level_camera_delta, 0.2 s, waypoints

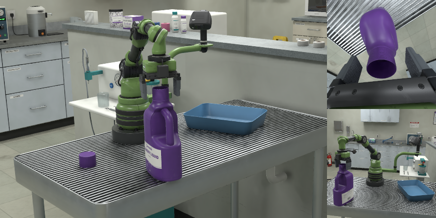R -21 382 1652, 1 100 0, 96 0 27, 94. Camera 649, -1 25 97, 100 3 0

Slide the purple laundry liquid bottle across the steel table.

R501505499500500500500
